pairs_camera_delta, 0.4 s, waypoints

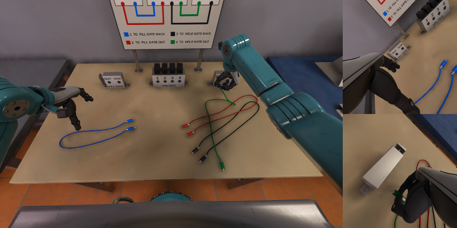R 229 -121 665, -43 48 77, 90 26 35, 0, tips 18 36 106, 19 56 108, 6 45 62. L -301 -8 474, 0 56 83, 2 83 -56, 96, tips 15 12 123, 21 -106 124, 4 -106 125. Base. Head -1 56. Camera 521, 0 -56 -83

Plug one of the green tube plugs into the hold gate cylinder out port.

R: position x=-1 y=-17 z=+18 rotation rx=+1.0 ry=+0.3 rz=-0.3 grip=+1 thumb thumb_x=+2 thumb_y=+17 thumb_z=-10 index index_x=+4 index_y=-19 index_z=-15 middle middle_x=+0 middle_y=+0 middle_z=+1 | L: position x=+0 y=+0 z=+0 | head pan=+0.1 tilt=-0.2
